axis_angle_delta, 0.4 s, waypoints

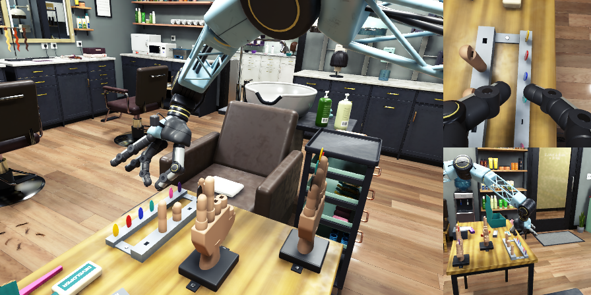R 880 -35 118, -4 57 -82, 100 6 -1, 15, tips 0 -20 175, 30 125 157, 0 18 178, -30 124 158. Base. Camera 377 466 493, 48 -80 -37, -85 -53 5

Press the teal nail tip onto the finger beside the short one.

position: 1.6 -0.5 -6.0; rotation: 0.20 -0.67 -0.71 0.7; gripper: 1.5; thumb: 0.0 0.0 0.0; index: 0.0 0.0 0.0; middle: 0.0 0.0 0.0; ring: 0.0 0.1 -0.2
base: 0.0 0.0 0.0
